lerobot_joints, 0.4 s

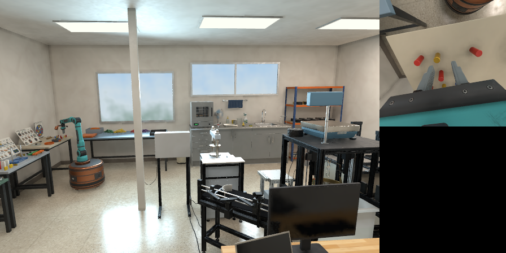R joints 55 1 100 0 79 -44, 411 -491 101, 1 0 -100, 19 98 1, 42. Base. Camera -508 4426 897, -33 -93 -16, -94 33 -1
{"j1.pos": 54.7, "j2.pos": 0.7, "j3.pos": 99.9, "j4.pos": 0.5, "j5.pos": 79.2, "j6.pos": -43.8, "grip.pos": 38, "forward.pos": 0.0, "left.pos": 0.0, "turn_left.pos": 0.0}

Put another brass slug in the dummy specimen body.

{"j1.pos": 55.8, "j2.pos": 1.9, "j3.pos": 101.0, "j4.pos": 0.0, "j5.pos": 76.8, "j6.pos": -44.9, "grip.pos": 38, "forward.pos": 0.0, "left.pos": 0.0, "turn_left.pos": 0.0}
